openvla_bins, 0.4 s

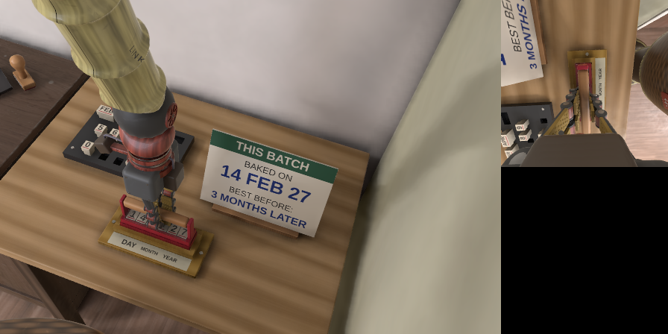R -165 93 822, -9 62 78, -33 72 -61, 11. Camera 785, 8 -61 -79

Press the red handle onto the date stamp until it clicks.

128 125 123 128 128 128 1
